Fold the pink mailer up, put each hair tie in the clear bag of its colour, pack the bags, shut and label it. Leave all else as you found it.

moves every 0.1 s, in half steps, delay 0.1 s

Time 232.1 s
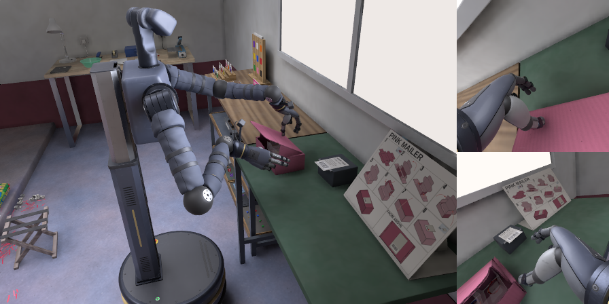C528 R540677554566559548565488425083t515498624i523597626m506596626r490540566l478539559e470664474 L562680621494600496415493449060t515490625i523415625m506415625r490460566l478461560e483639663

R507488503471480513500 L489520497
R508488505471480513500 L490524499
R508486505472480515500 L490526499t501505500
R508484505472480515500 L490528499
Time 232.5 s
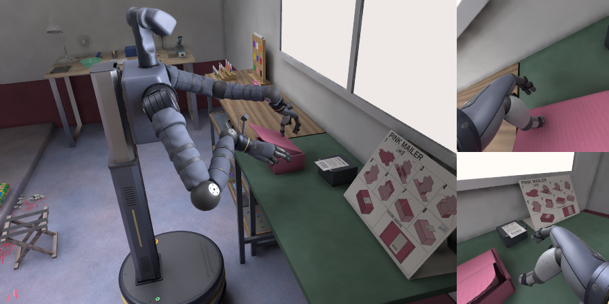C528 R540675555552575542577480440083t515498624i523597626m506596626r490540566l478539559e477659473 L561682620494600496415493448058t515488624i523415625m506415625r490460566l478461560e482640664

R508484505471478513500e538470501 L495522499t501506500
R508484505471478513500e539470502 L495522499
R508484505472480512500e536474506 L495522499
R508486505472480512500 L496522498t500505500
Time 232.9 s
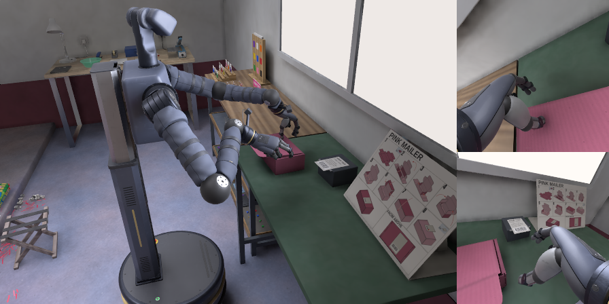C528 R541672555537588531588478458083t515498624i523597626m506596626r490540566l478539559e485653474 L560685620494600496415493448060t516490624i523415625m506415625r490460566l478461560e482642664

R506486506471480513500 Lt500505500
R506486506471480513500 Lt500505500
R507488508471478513500 Lt500505500
R506488510473478514500
